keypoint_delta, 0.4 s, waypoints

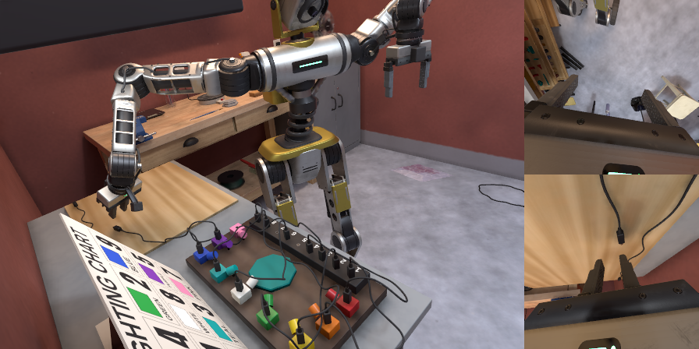R -502 460 767, -50 81 31, -52 0 -85, 28. L 377 264 908, 0 100 0, 93 0 36, 110. Base. Camera 524, -7 47 88, 99 15 0

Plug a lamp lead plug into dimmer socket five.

R507540470476478513476478513 L500500500 B500500500
